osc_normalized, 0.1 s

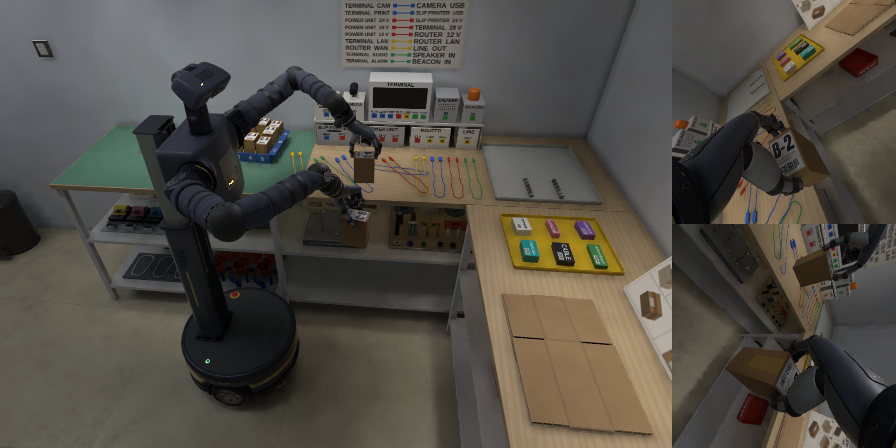R 562 -144 238, 47 -23 -85, 17 97 -17, 49, tips 15 15 124, 24 80 125, 7 78 126, -10 43 56, -22 42 51. L 560 226 257, 0 0 -100, -100 -4 0, 73, tips 15 -4 125, 24 -91 125, 6 -92 125, -10 -42 56, -22 -42 51. Base. Camera 669 -1238 1091, -12 77 -62, 99 13 -3

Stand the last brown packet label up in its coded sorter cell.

[0.000, 0.000, 0.000, 0.000, 0.000, 0.000, 0.29, 0.000, 0.000, 0.000, 0.000, 0.000, 0.000, 0.000, 0.000, 0.000, 0.000, 0.000, 0.000, 0.000, 0.000, 0.000, 0.000, 0.000, 0.000, 0.000, 0.000, 0.000, -0.21, 0.000, 0.000, 0.000, 0.000, 0.000, 0.000, 0.000, 0.000, 0.000, 0.000, 0.000, 0.000, 0.000, 0.000, 0.000, -0.019, 0.000, -0.001]
